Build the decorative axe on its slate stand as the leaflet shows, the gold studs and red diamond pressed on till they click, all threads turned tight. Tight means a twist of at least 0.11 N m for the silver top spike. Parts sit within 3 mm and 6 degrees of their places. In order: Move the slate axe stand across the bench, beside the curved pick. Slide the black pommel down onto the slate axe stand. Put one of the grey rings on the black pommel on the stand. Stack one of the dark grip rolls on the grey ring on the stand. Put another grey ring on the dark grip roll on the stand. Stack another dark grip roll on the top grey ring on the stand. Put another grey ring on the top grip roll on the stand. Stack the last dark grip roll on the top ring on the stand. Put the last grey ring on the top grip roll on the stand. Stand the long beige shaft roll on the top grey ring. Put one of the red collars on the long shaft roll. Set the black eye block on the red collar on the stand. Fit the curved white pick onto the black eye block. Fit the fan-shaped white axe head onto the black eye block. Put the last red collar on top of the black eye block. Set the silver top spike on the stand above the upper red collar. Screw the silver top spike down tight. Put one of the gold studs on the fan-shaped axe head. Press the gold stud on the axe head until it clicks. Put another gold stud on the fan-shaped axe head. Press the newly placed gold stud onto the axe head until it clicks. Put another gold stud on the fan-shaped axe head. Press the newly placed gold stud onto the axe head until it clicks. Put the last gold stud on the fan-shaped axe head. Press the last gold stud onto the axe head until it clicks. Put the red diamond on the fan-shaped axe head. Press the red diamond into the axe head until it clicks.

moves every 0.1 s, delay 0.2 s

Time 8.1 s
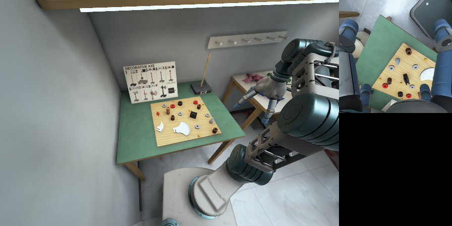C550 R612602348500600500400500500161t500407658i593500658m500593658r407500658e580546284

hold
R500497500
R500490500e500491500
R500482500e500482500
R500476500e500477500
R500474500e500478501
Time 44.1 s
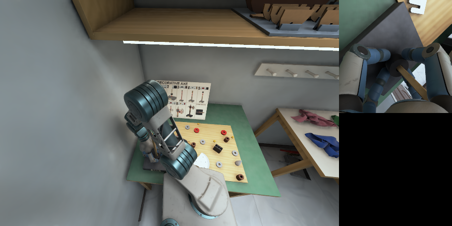C550 R483676312535588469501467406036t500474657i529500657m500529658r474500657e486555309

Rt500488501i509500500m500508500r488500501
Rt500486501i505500500m500506500r486500501
Rt500484502r485500502
Rt500484503m500501500r485500503
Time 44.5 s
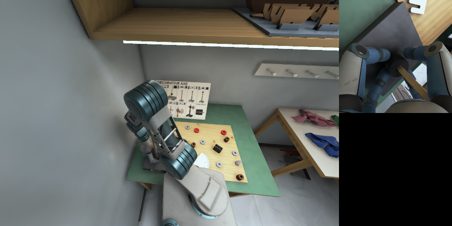C550 R483676312535588469501467406044t500472655i535500657m500535658r472500655e486555309

R499503502t500484503r485500503
R499503502t500484503r485500503
Rt500484504r484500504
Rt500484504r484500504
Rt500488503m500498499r489500503
Rt500495502i497500500m500496499r497500502
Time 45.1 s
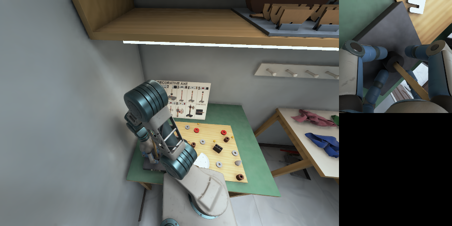C550 R483675312536588469501467406052t500466655i536500657m500537658r467500655e486555309

Rt500497502r498500502
R497500504r499500501
R495494506501500501500t500498501r499500501
R491486508502500503500t500498501m500501500
R488479510504500505500t500498500i503500500m500503500r497500501
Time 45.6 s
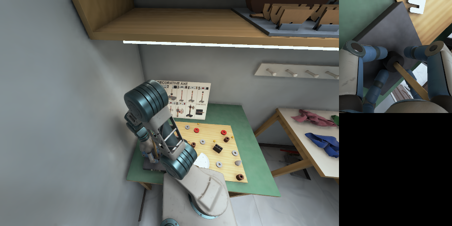C550 R482675312535589470501467406049t500466656i533500657m500533657r467500656e487554308

R485479515507500508500t500499501e517489482
R482483519509501511500
R486487526508506511500
R494489535506512509500
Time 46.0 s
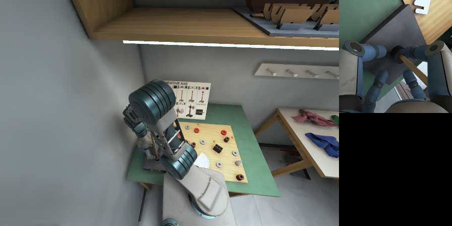C550 R477667318526594477504475403053t500464657i536500657m500536657r464500657e495550302

R503490544503517506500
R511489549499522504500
R520488551497525502500
R526488551497526501500
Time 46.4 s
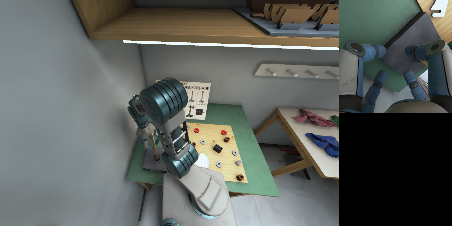C550 R475663333512597480488482402054t500464658i536500657m500536657r464500657e502550308

R530488547497526500500
R534487543497527499500
R540487539497527498500
R545487534498527497500e522504517
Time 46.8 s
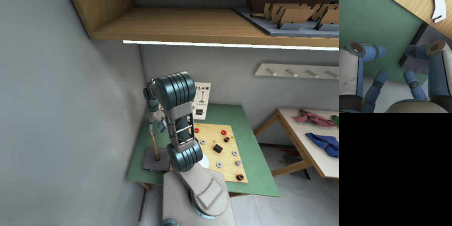C550 R486657354502596473453477415054t500464658i536500657m500536657r464500657e510552320

R549488528499527496500
R553489521500528495500
R557492514501527495500
R560494505501526494500
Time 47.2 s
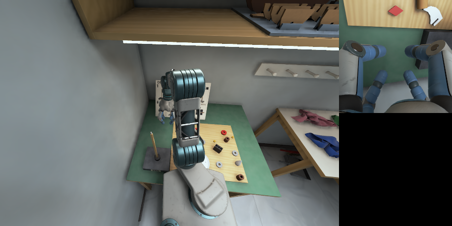C550 R505652367495596471422478441054t500464658i536500657m500536657r464500657e521553325

R560496496502524493500
R560498489504521493500
R558501481506518494500e513491476
R556503475506515495500e510492472
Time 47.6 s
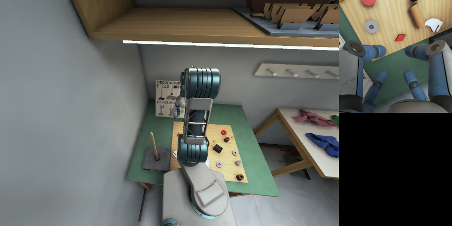C550 R530650368493597476405487473054t500464658i536500657m500536657r464500657e531550320

R554504470507511495500e508493470
R552505466508507495500
R549505463508504496500
R545505462508501497500e498498473
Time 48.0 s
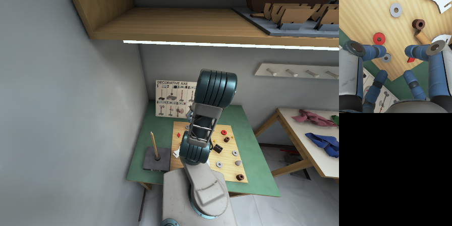C550 R553651357495599487400494493054t500464658i536500657m500536657r464500657e534547308

R538505466507499497500e493499481
R527503473505498497500e492500490
R516502483503498498500e494500496
R507501493e497501499
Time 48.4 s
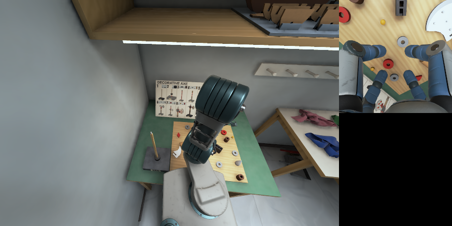C550 R571653343499600499400499494054t500464658i536500657m500536657r464500657e533546299

hold
hold
R500500500
R500500500
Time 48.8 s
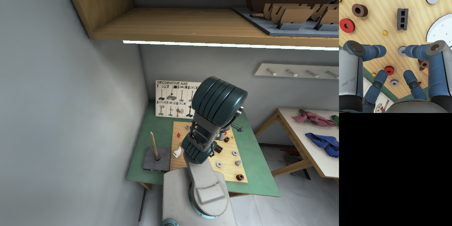C550 R574653340500600501400500493054t500464658i536500657m500536657r464500657e532546299

B497500508
B490500524
B483499541
R499499499 B478499554
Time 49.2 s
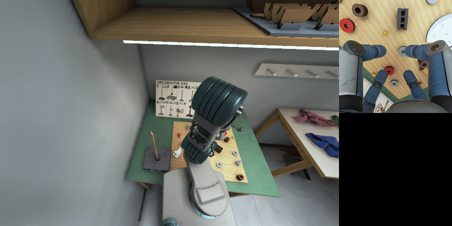C550 R574654340500600500400500492054t500464658i536500657m500536657r464500657e531546297

R499500500 B475499561
B474498565
B474498565
B475499559
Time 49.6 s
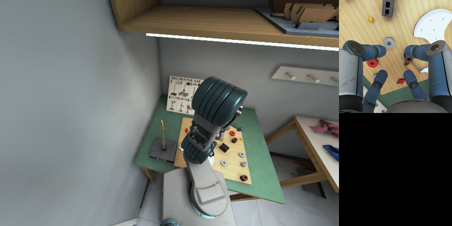C550 R574654340500600500400500492054t500464658i536500657m500536657r464500657e530546297

B479499548
B485499537
B491500521
hold
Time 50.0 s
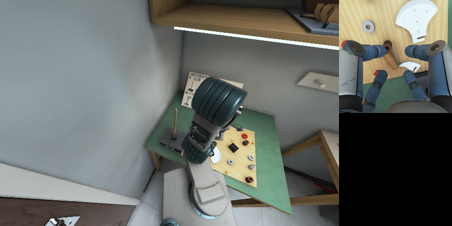C550 R574653340500600500400500492054t500464658i536500657m500536657r464500657e531546299

R502500500
R501500500
hold
hold
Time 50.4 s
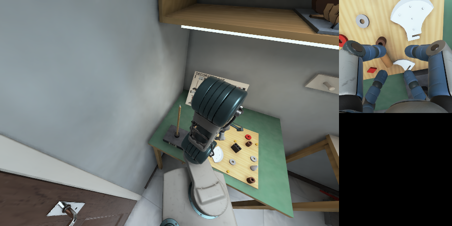C550 R574654340500600500400500492054t500464658i536500657m500536657r464500657e532546299

hold
R513493502500506500500 B500500500
R529486503500514500500e510500510
R545482501500521500500
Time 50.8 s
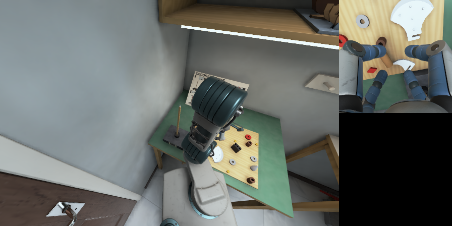C550 R574653340500600500400500493054t500464658i536500657m500536657r464500657e533546299

R552481496500525500500
R557483488500527500500
R558487480500529500500
R554495472500530500500
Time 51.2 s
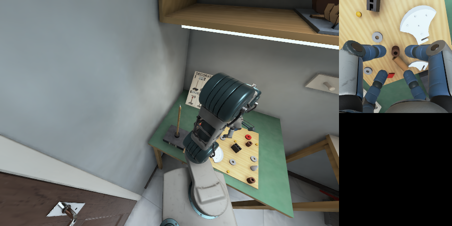C550 R593646339500600500403500524054t500464658i536500657m500536657r464500657e542546304

R549503466500530500500
R538514461500529500500
R524525459500527499500
R505537460499522499500
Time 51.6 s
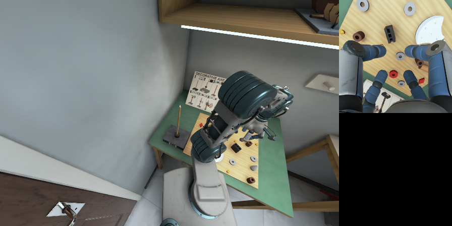C550 R615645327499600500422499563054t500464658i536500657m500536657r464500657e556547305

R488544465499516499500
R474547472500510499500
R466545478500505499500e501506499
R468536485499502500500e498508501
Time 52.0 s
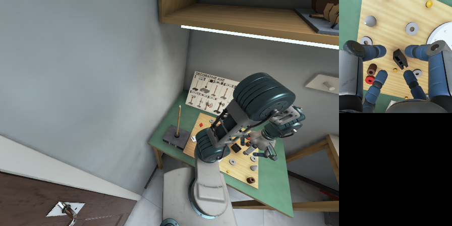C550 R615661311500600500444500583054t500464658i536500657m500536657r464500657e562548303

R475525491e495508498
R487513496e495505499
Re498501500
hold
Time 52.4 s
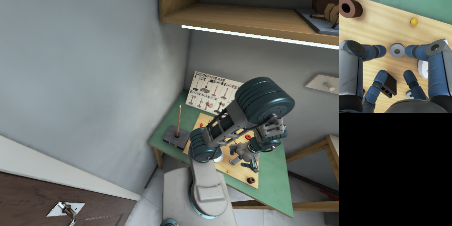C550 R604674305499600500447500585054t500464658i536500657m500536657r464500657e562551303

R500500500
hold
hold
R501507500
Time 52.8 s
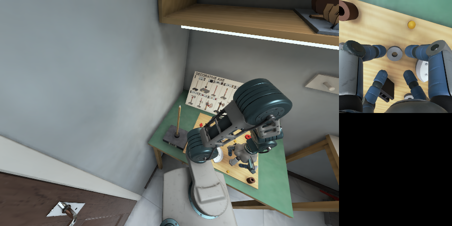C550 R603675305500600500447500585054t500464658i536500657m500536657r464500657e562551303

R502515500501499500500e511508499
R502520500
R500520500
R500516500
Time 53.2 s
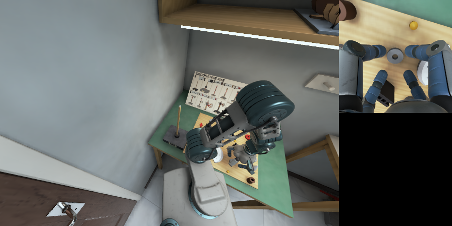C550 R604680305499600501446499584054t500464658i536500657m500536657r464500657e566554303

R500510500
R500504500
hold
R500501501500500500500
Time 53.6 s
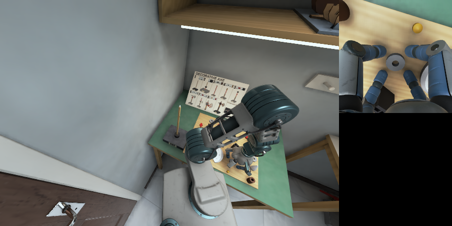C550 R604685305500600500446500584053t500464657i536500657m500536657r464500657e570556303

Rt500506500i495500500m500495500r505500500
Rt500512500i489500500m500489500r511500500
Ri489500500r512500500
Rt500501500i499500500m500499500r502500500
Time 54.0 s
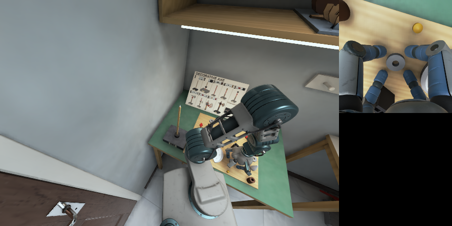C550 R604684305500600500446500584045t500469658i532500657m500532657r468500657e570556303

Rt500504498i494500498m500494498r507500498
Rt500505498i492500497m500492497r507500497
hold
Ri494500498m500494498
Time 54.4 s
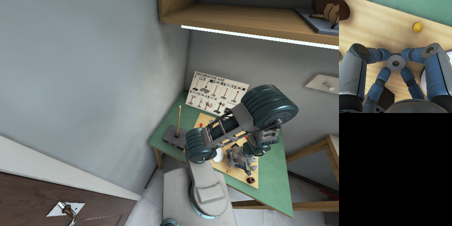C550 R604685305500600500446500584032t500475656i526500656m500526656r475500657e570556303

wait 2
R499495500
R498488500
R495476502500501500500
R490466506500503500500
R480457511500505500500e444485497
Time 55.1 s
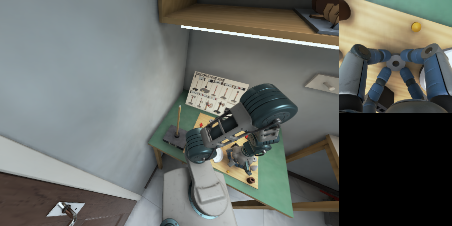C550 R603681305500600500446500584032t500476657i526500656m500526656r475500657e565553303

R470453515500507500500
R464450517500508500500
R462450519500508501500
R461451521500508501500
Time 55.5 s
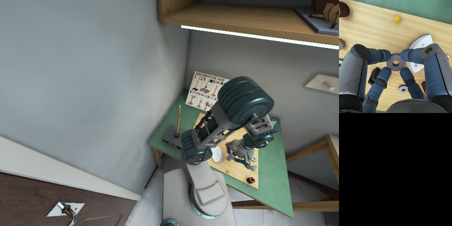C550 R594663310501600500453500588032t500476657i526500656m500526656r475500656e539547301

R460451521500508501500
R461451521500507501500
R461451521500506502500
R461451521500506502500
